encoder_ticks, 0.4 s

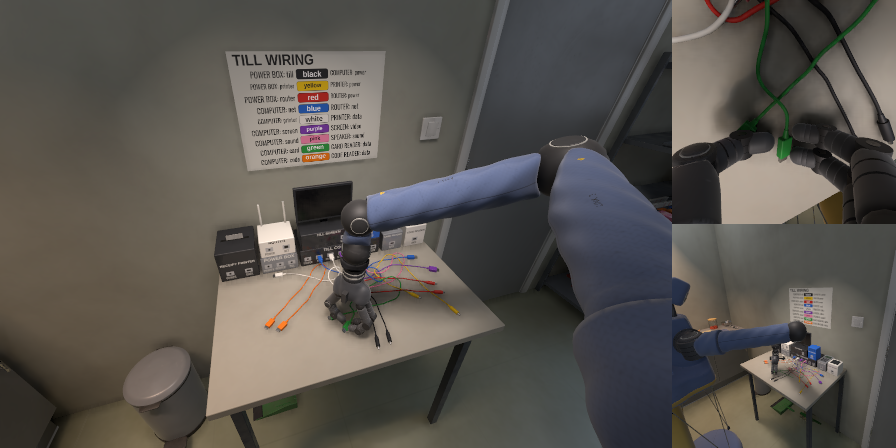R joints 98 45 -115 117 -67 2 -63, 634 -219 808, -8 8 -99, -74 -68 0, 18, tips 0 -23 160, 15 18 160, -15 18 160. Torso joints 663. Base. Head -17 32. Camera 141 -33 1500, 81 -24 -54, -29 -96 0
3165,2562,740,3376,1280,2073,1333,18,0,-23,160,15,18,160,-15,18,160,663,0,0,2048,1855,2414

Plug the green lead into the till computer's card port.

3163,2556,737,3370,1277,2077,1333,18,0,-22,161,15,19,160,-15,19,160,663,0,0,2048,1855,2414
